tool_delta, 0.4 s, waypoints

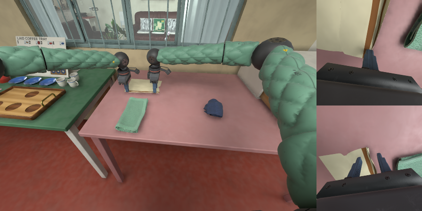R -19 452 690, 0 100 0, -11 0 -99, 45. L -213 476 709, 0 100 1, -11 1 -99, 0. Base. Camera 492, 0 66 75, 100 0 0

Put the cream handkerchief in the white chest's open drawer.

R500506501500500500500 L500500500500500500501 B500500500
